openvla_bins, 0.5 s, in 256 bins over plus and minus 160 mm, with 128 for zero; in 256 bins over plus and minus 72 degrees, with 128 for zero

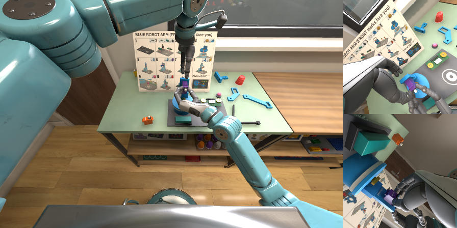R 58 -99 481, -8 -82 56, -100 5 -7, 14, tips 15 32 124, 24 60 126, 6 61 125. L 57 -164 451, 1 85 52, 0 52 -85, 60, tips 15 -9 124, 23 -85 126, 7 -85 125. Base. Camera 1275, 0 -59 -80

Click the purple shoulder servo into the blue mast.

127 125 129 125 131 132 1 128 128 128 128 128 128 128 128 128 128 128 128 128 128 128 159 128 128 128 128 128 128 128 128 128 128 128 128
